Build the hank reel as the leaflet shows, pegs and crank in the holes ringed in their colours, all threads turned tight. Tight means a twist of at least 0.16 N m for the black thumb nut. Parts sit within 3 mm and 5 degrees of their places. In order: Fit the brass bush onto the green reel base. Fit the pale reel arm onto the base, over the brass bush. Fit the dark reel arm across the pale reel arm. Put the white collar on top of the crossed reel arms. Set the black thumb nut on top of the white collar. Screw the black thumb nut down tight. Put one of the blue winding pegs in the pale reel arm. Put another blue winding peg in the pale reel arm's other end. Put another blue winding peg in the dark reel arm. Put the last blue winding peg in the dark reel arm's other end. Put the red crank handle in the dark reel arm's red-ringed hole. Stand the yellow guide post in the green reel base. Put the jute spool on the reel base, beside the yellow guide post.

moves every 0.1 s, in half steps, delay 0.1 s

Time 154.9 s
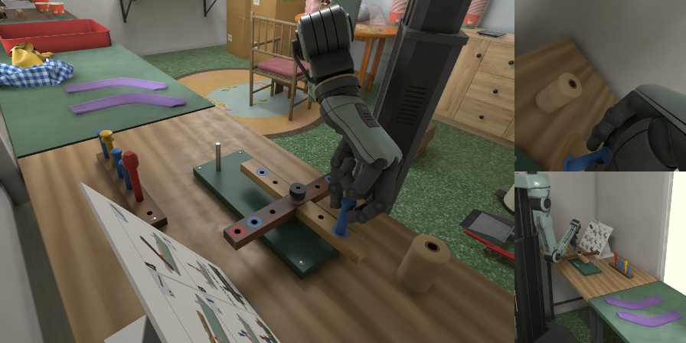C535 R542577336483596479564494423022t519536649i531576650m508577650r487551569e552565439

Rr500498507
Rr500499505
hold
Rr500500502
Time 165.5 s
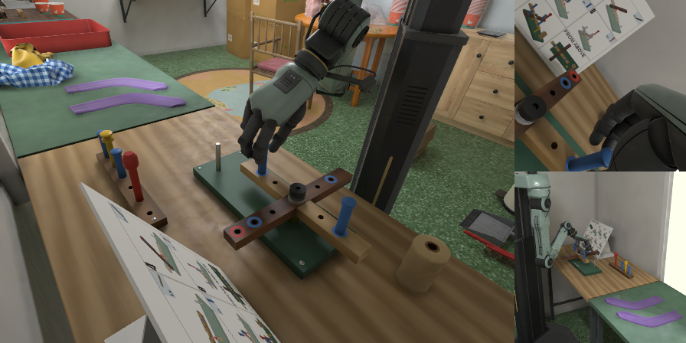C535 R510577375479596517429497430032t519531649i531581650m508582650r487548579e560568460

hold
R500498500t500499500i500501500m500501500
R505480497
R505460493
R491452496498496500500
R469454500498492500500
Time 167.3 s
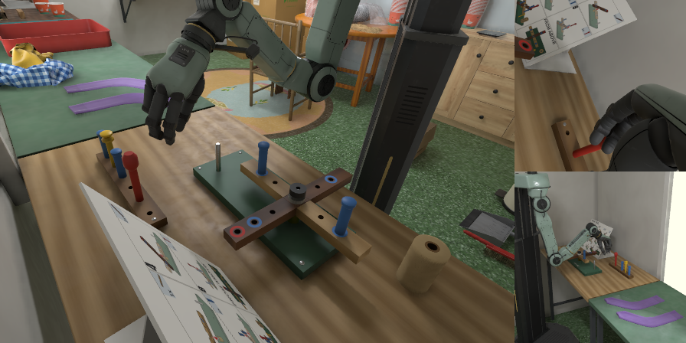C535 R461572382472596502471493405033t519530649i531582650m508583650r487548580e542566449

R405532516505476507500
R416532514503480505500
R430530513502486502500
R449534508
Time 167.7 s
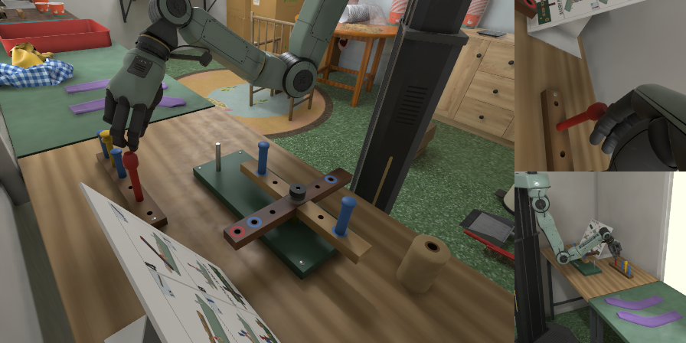C535 R440579385468595500489496401033t519530649i531582650m508583650r487548580e528562446

R473540503500498502500
R486542499
R488542498
R490530500
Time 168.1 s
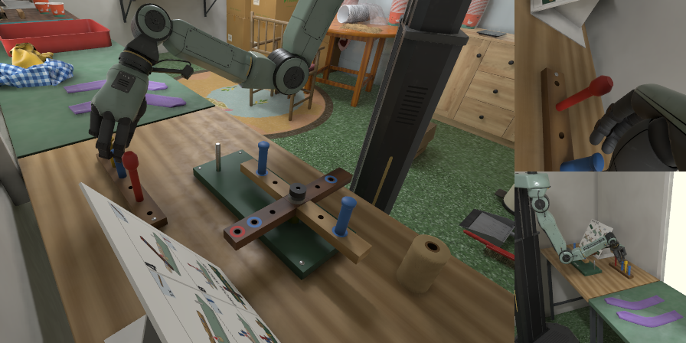C535 R432588386467594499493496400033t519530649i531582650m508583650r487548580e524561446

R496512501
R500502500
hold
Rt500501500
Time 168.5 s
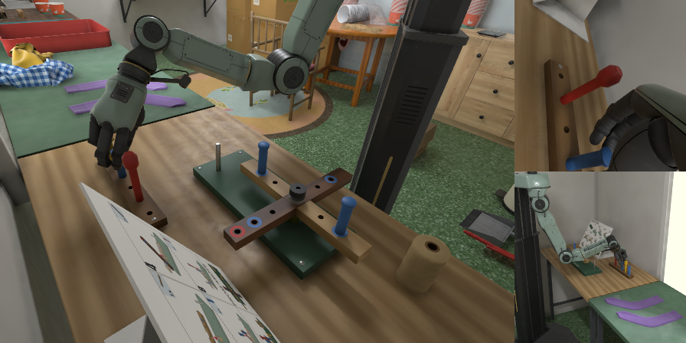C535 R430592386467594499492496400033t519530649i531582650m508583650r487548580e524561446

Rt500505500i500496500m500496500
Rt500506500i500495500m500495500
Rt500505500i500495500m500495500
Rt500505500i500495500m500495500
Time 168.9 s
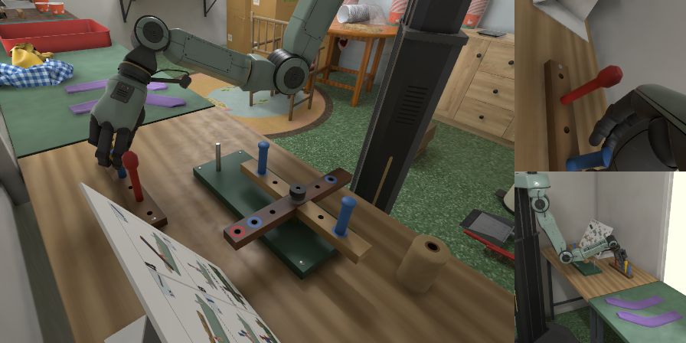C535 R431592386467594499492496400026t519534649i531579650m508579650r487548580e525561446

Rt500504500i500495500m500495500
Rt500505500i500495500m500495500
Rt500505500i500495500m500495500
Rt500505500i500495500m500495500
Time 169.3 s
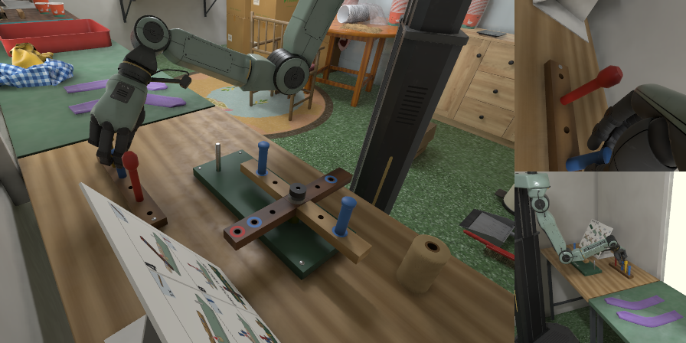C535 R431592386467594499492496400015t519539649i531573650m508573650r487548580e525561446

Rt500500499i500494500m500499500
Rt500503499i499499499m500499499
Rt501508498i499498499m500497499r500500498
Rt501512497i499498498m500496498r500500496
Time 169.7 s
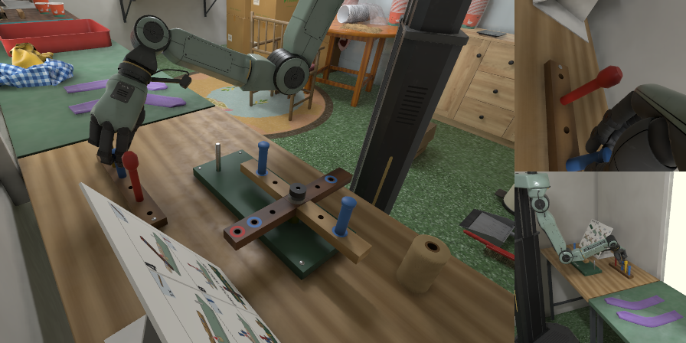C535 R431592386467594499492496400012t519540649i531569650m508571650r487548580e525561446

R500490500t501509498
R500474500t500507498r500500496
R502458498r500500497
R505446497500498500500r500500497
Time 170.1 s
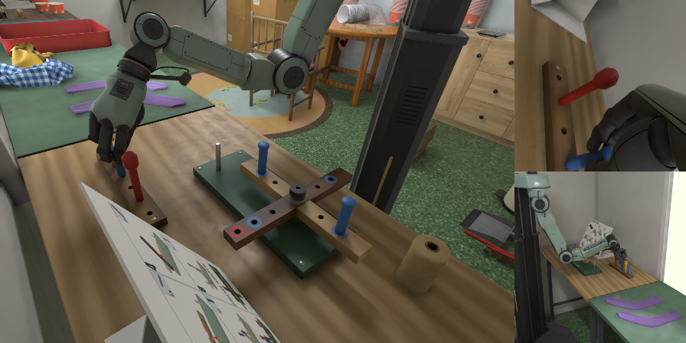C535 R431589386467594499492496400010t520542649i531570650m508571650r487548575e524560446

R516436489500494500500r500501497
R535426480500490498500t500508497r500501497
R553428470500488498500t501509497i499496499r500501497
R565438460500486498500t501510497m499495498r500501497
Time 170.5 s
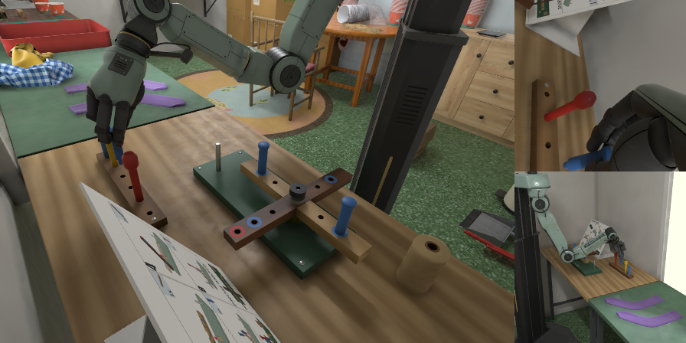C535 R435575384467594497497496400010t520542649i531570650m508571650r487549571e521559444

R577454452501484496500i499495499
R582466449501484496500r500501498
R584476449501482496500r500502499
R586482448499482496500
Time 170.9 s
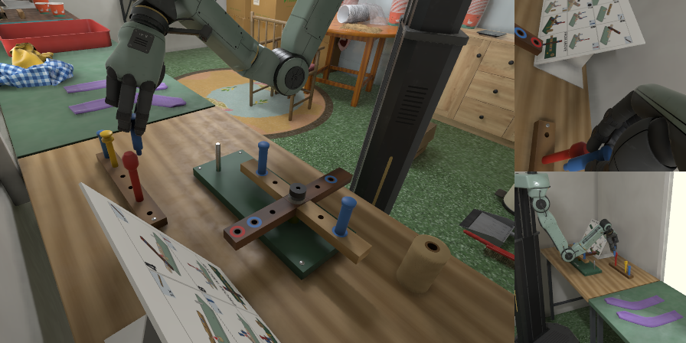C535 R451564374468595494508497400009t520543648i531570650m508571650r487550568e523559440

R586488448499482496500
R586494448501482496500
R586498448501480496500
R586504448499482496500
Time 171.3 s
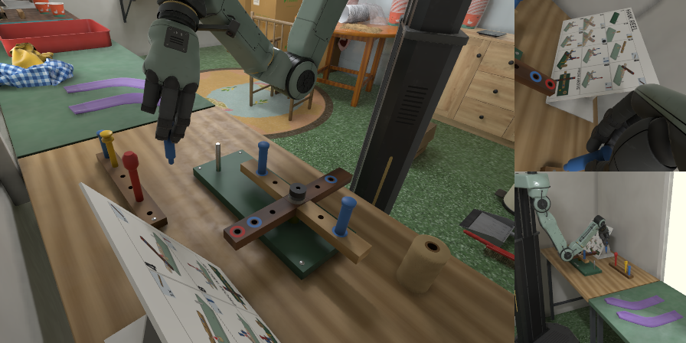C535 R470561362471595491521497402009t520543648i531570650m508571650r487552568e528560436

R586508448499484496500
R586514448500484498500
R584520449500484498500
R581526451499486496500
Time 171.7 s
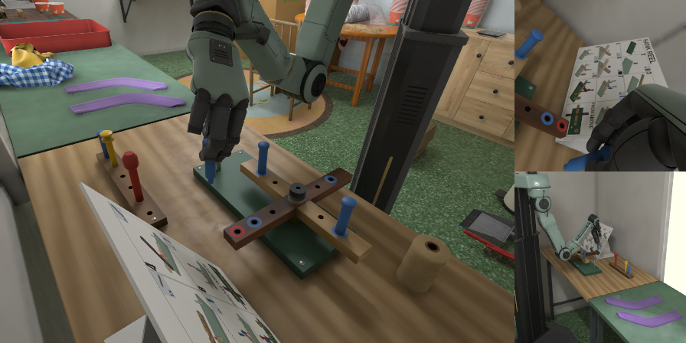C535 R489563350474596488534497406009t520543648i531570650m508571650r487552568e535561433

R570530457498490498500t499509498
R553534468498492498500
R533526480
hold
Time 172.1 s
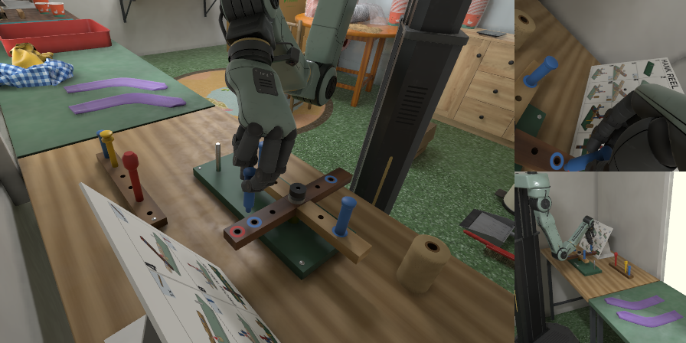C535 R504570341477596486541497409009t519542649i531570650m508571650r487552568e541562433

R500500500500500500500
hold
hold
R500500502
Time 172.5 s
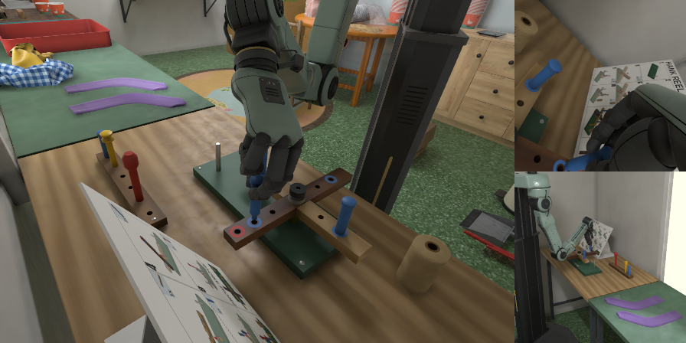C535 R506571340477596486542496409009t519542649i531569650m508571650r487552568e542563433

R497502504500500498500
R497504504
R498506502
R500508500
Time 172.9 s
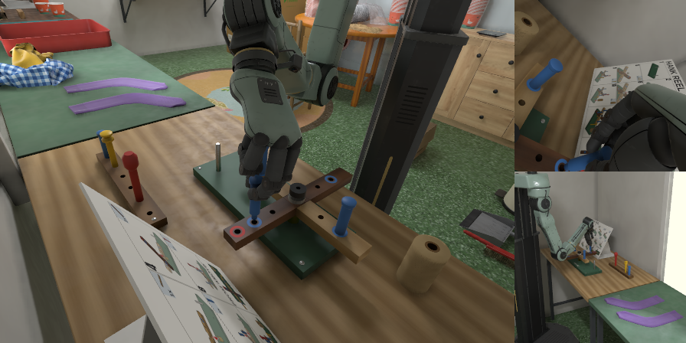C535 R505572340478597486542496409009t519542649i531569650m508571650r487552568e542563433

R500508500
R500510500
R500512502
R500512502
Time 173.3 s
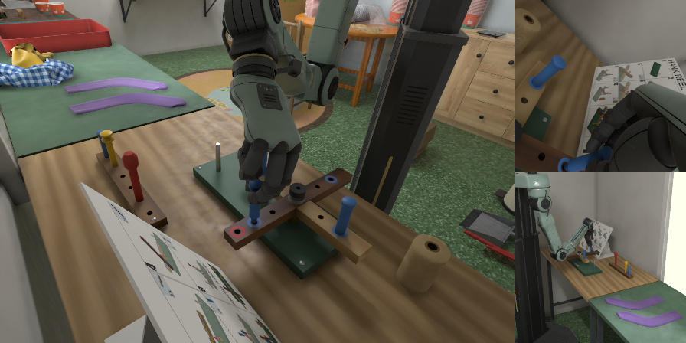C535 R505574340478597486542496409009t519542649i531569650m508571650r487552568e542563434

R500510500
R500506500
hold
R500500500
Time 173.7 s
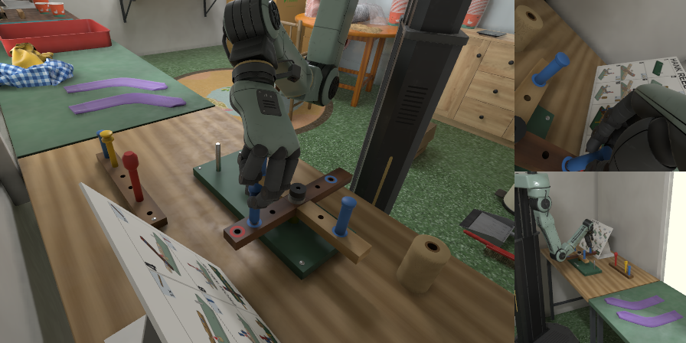C535 R505576340478597486542496409009t519542649i531569650m508571650r487552568e543563435

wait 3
R500506500
R500512500
R500510500
hold
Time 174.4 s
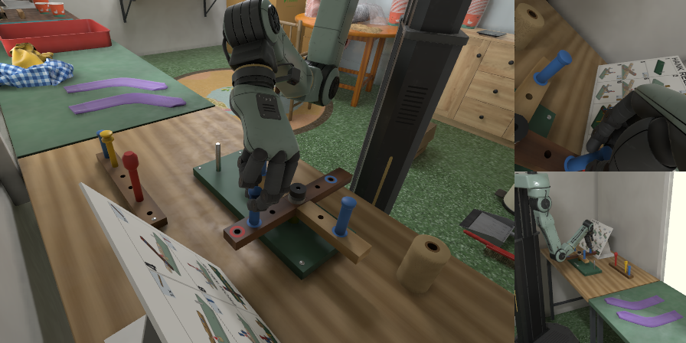C535 R505577340478597486542496409009t519542649i531569650m508571650r487552568e543563436

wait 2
Rt500505498i500498499m500497499
Rt499500500i500499500m500499500
Rt500499500i500501500m500501500
hold
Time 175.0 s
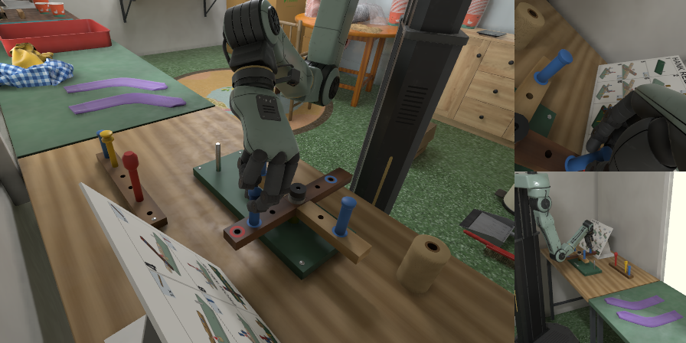C535 R505577340478597486542496409011t519541649i531570650m508571650r487552568e543564436

Rt500499500i500502500m500501500
Ri500502500m500501500
Rt500495500i500506500m500505500r500500501
Rt500492500i500508500m500509500r500498505
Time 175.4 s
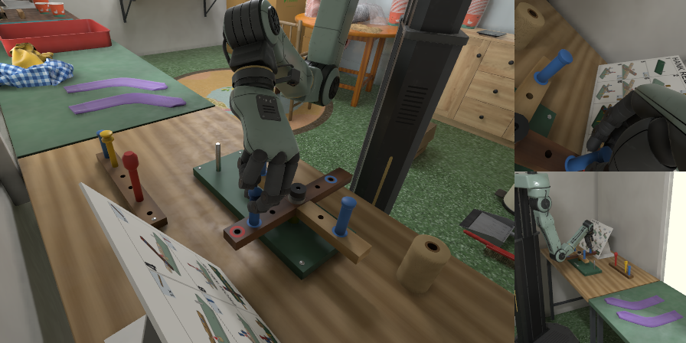C535 R505577340478597486542496409014t519540649i531572650m508573650r487552568e543564436

Rt501492500i500508500r500497508
Rr500497508
Rm500501500r500499506
Rr500500504
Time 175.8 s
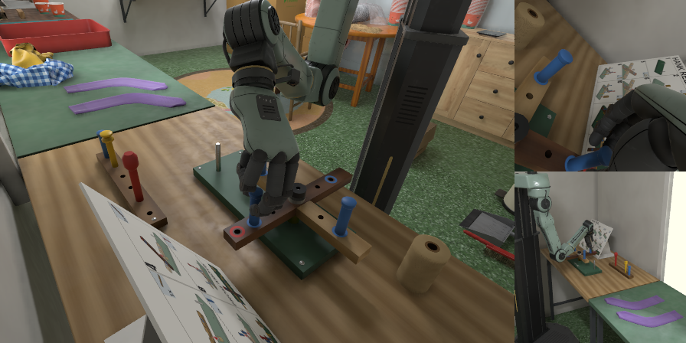C535 R505577340478597486542496409031t520532649i531581650m508582650r487549576e543564436

hold
hold
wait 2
R505480503t500499500i500501500m501501500
R509458508
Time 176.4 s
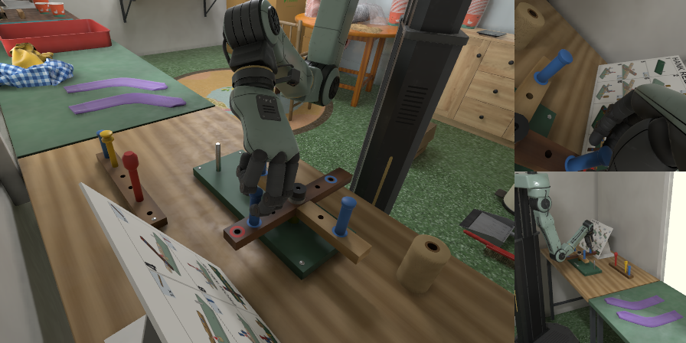C535 R505577340478597486542496409031t520531649i531581650m508582650r487549579e543564436

R502442513500504500500
R488438518500510498500
R461444533501518496500
R433456550501524496500
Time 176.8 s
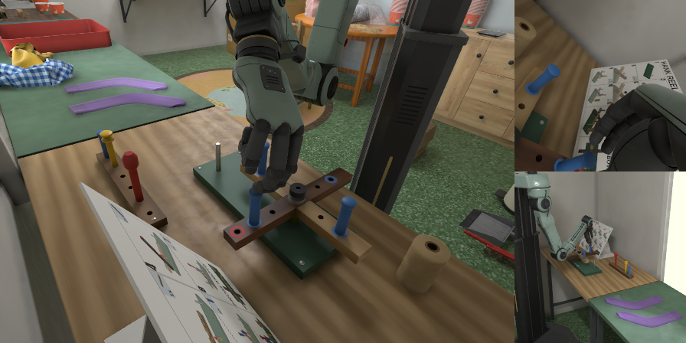C535 R505566343478597486538496408033t519530649i531582650m509583650r487549579e541562433

R417470557497530495500
R413482558493532495500
R415490557493534495500
R418496553493536496500
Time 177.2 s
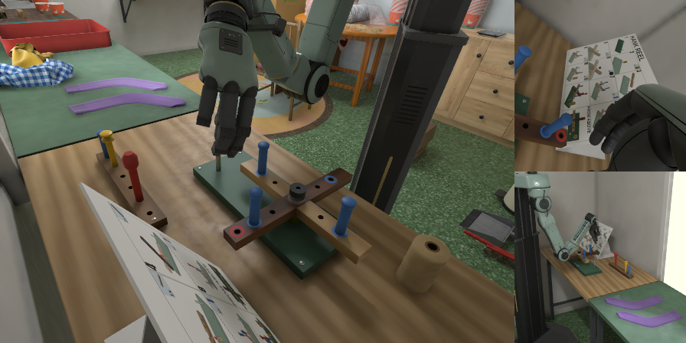C535 R489559355479597488518492402033t519530649i531582650m509583650r487549579e536562436

R420502551494536499500
R425504550498536500500
R425506548500536500500
R426510544502536500500
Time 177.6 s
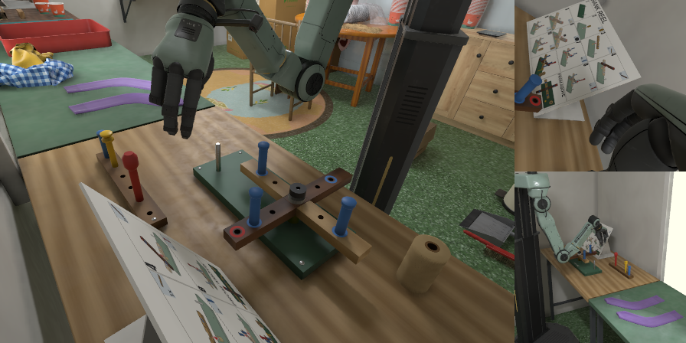C535 R471558367479597489491487401033t519530649i531582650m509583650r487549579e534563441

R428512545502538500500
R430512545504538503500
R430516543507536504500
R429518541508536502500
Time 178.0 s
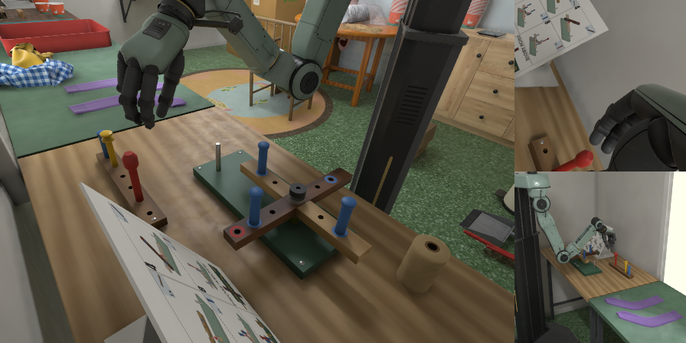C535 R455561377477597497463488408033t519530649i531582650m509583650r487549579e532562443

R429518541510534502500
R428522543513534505500
R426528544513534505500
R424534546513534507500
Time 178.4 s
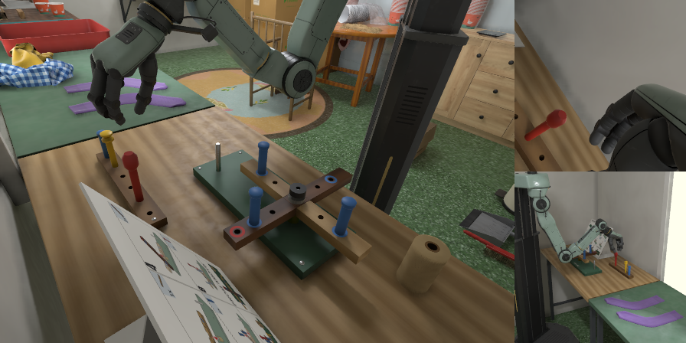C535 R437566389477597512438495422033t519530649i531582650m509583650r487549579e526560442

R421542548511532508500
R426550546507528507500
R441556539503522507500
R459558531501514506500
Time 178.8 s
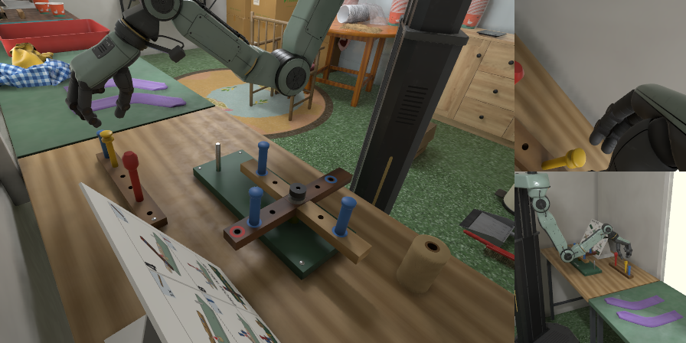C535 R423574398478595522423497436033t519530649i531582650m509583650r487549579e524560442

R478556520501506504500
R487550514502502502500
R490546510
R490542508
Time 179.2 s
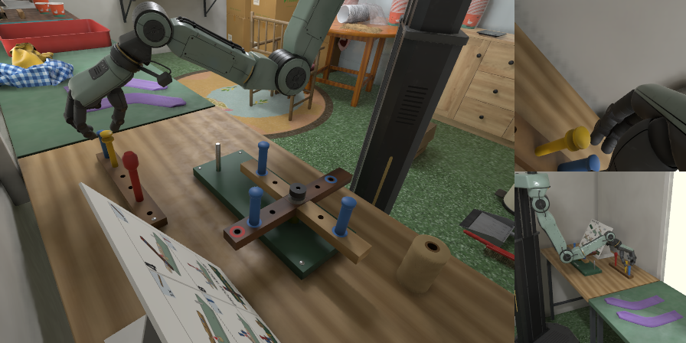C535 R416586404478594524419496442033t519530649i531582650m509583650r487549579e525560444

R495524505
R500508502
hold
hold
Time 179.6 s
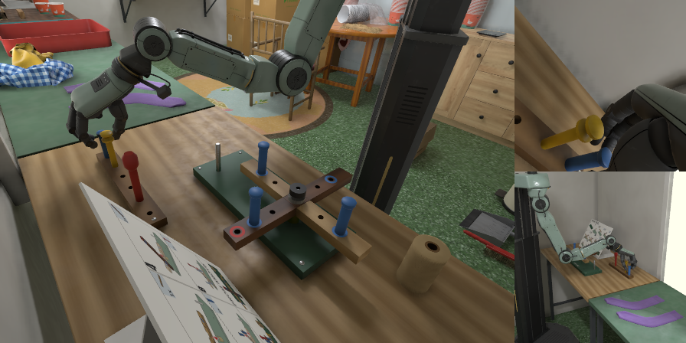C535 R415591405477594524419496442033t519530649i531582650m509583650r487549579e526561445

Rt500503500i500498500m500497500
Rt500506500i500495500m500494500
Rt500506500
Rt500506500i500495500m500494500
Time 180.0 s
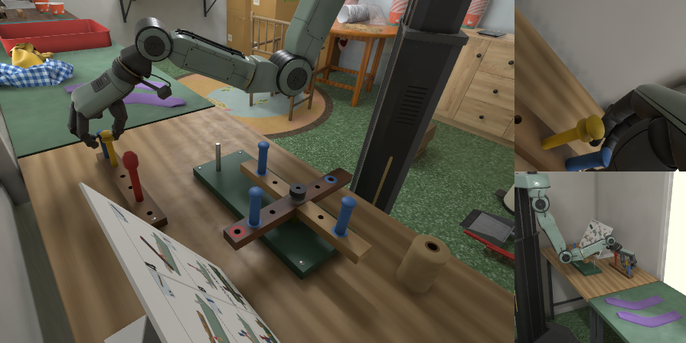C535 R415591405477594524419495442025t520534649i531579650m509578650r487549579e526561445

Rt500505500i500495500m500494500
Rt500505500i500495500m500494500
Rt500505500i500495500m500494500
Rt500503500i500495500m500497500
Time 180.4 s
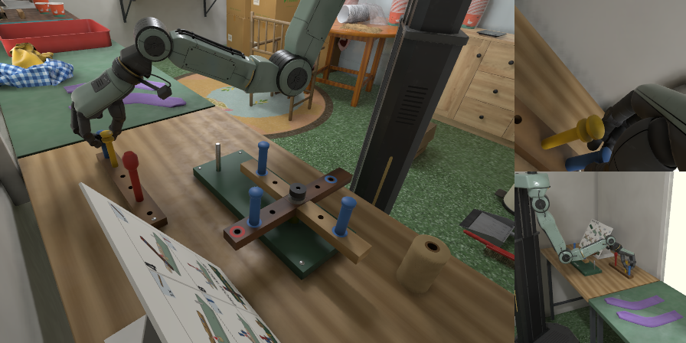C535 R415591405477594524419495442013t520540649i531573650m509572651r487549579e526561445

Rt500500499i500494500m499499499
Ri499494500
Rt500507498i499499499m500496498
Rt501512497i499499498m500494498r500500497
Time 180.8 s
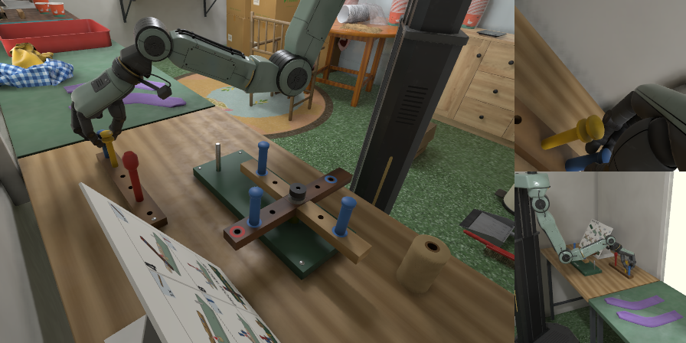C535 R415591405477594524419495442011t520539649i531568651m508571650r487549579e526561445

R500496500
R500482500i499497499r500500496
R502466500t500509498r500500497
R513454507500494500500r500500497
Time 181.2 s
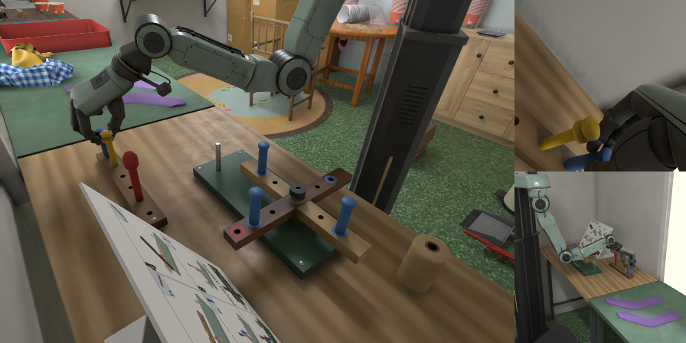C535 R415589405477594524419495442010t520542649i531569650m508571650r487549575e525561445

R528450512500488500500r500500497
R556442515500480500500
R583438513498472498500t500511497i499496499m500494498r500501497
R603446506498464498500m500493498r500501497
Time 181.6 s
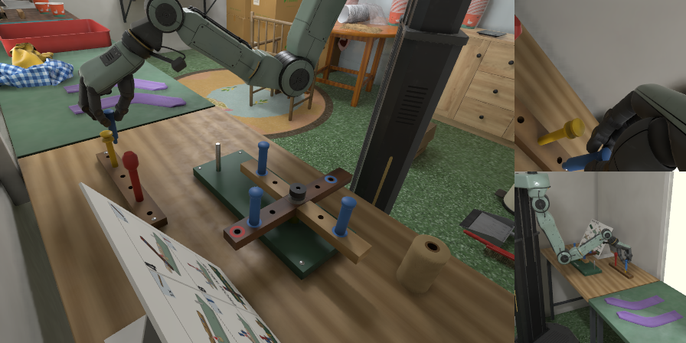C535 R424577407474594521426495433009t520542649i530569650m508571650r487549572e528562447

R613458498500460498500t500512496i499495498r500501497
R616470492501456496500m499493497r500501498
R618478489501450496500r500501498
R619484485501448496500r500501499
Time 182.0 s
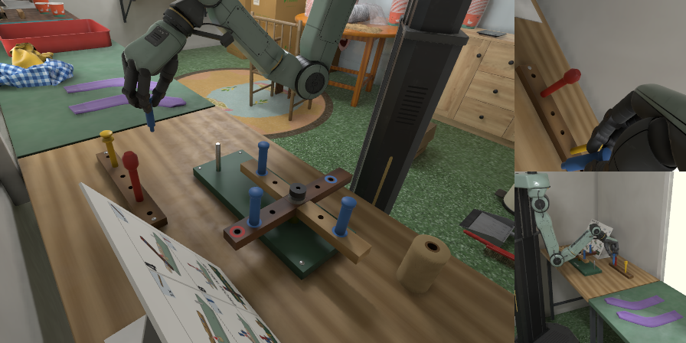C535 R448568406469594512451495413009t520542649i530569650m508570651r487551569e539565452

R618488481499446494500
R618494479499444494500
R616496478501444494500
R617498476501442494500
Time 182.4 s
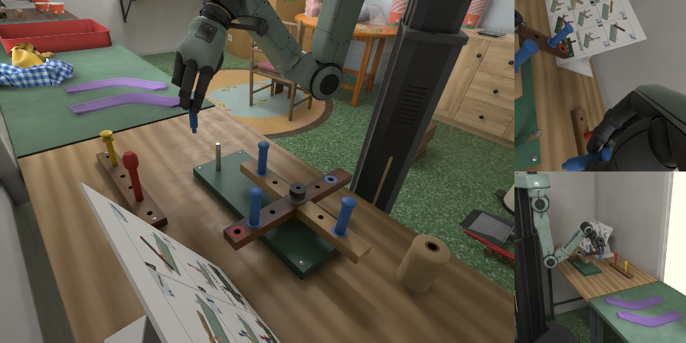C535 R477565401469595497495496400009t520542649i530569650m508570651r487551568e552567456

R618502472501442494500
R616504470501444496500t499512497
R615504468499444496500
R615506466501446494500
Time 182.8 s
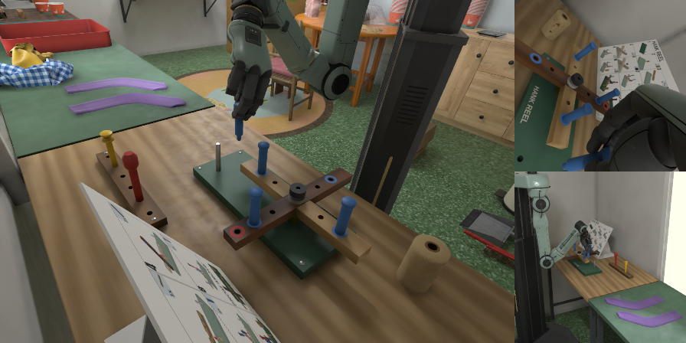C535 R503566394473595486537496407009t520542649i530569650m508570651r487551568e559568459

R613508463501448494500
R612512461501452496500
R611512457501456496500
R603512453501462496500
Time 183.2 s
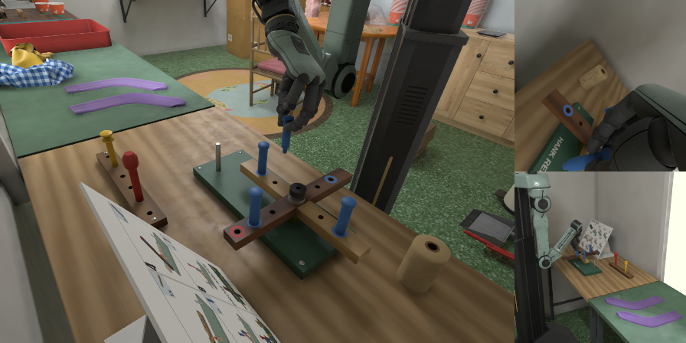C535 R525567386480596480565497424009t520542649i530569649m508570651r487551568e561568460

R593512451499466496500
R573512449499474496500
R553510451499482496500
R529506467498490498500
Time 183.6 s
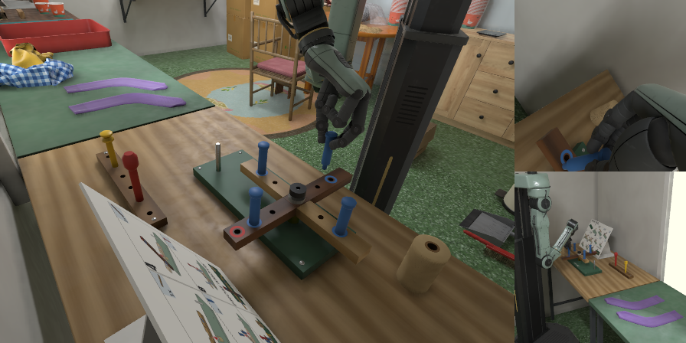C535 R543570375486596477580497440009t520542649i530569649m508570651r487551568e560568460

R511502488498496498500
hold
hold
R500502502497500504500t498511496i500496499m500493497
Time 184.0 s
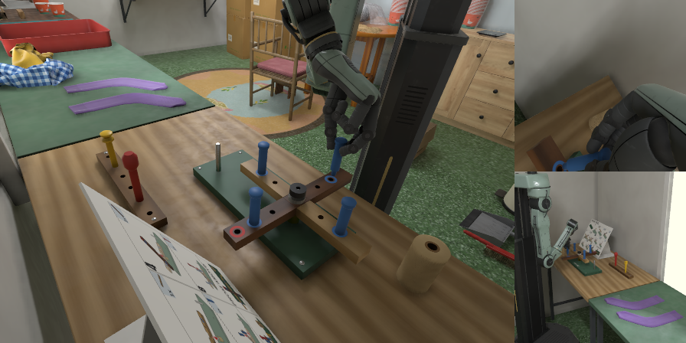C535 R546570372488596476582496442009t520542649i530569649m508570651r487551568e559568458

R502506502496500507500
R504508503497500505500
R502510500
R500514500
